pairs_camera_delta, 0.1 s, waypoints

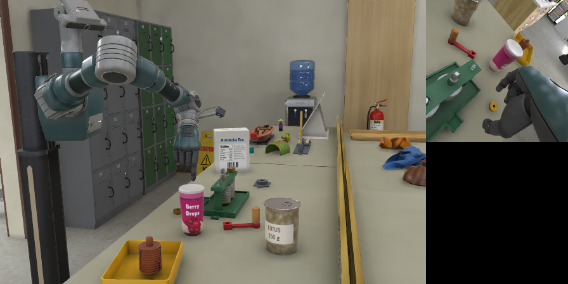R -57 92 1192, 3 98 17, 2 17 -99, 37, tips 15 11 124, 15 82 125, 7 43 74, -10 41 65, -21 39 59. Camera 414, -2 -98 -18

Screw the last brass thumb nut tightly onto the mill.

position x=-42 y=+57 z=-25 rotation rx=-0.1 ry=-13.0 rz=-1.6 grip=-1 thumb thumb_x=+0 thumb_y=+0 thumb_z=+0 index index_x=+0 index_y=+0 index_z=+0 middle middle_x=+0 middle_y=+0 middle_z=+0 ring ring_x=+0 ring_y=-1 ring_z=+1 little little_x=+0 little_y=+0 little_z=-1
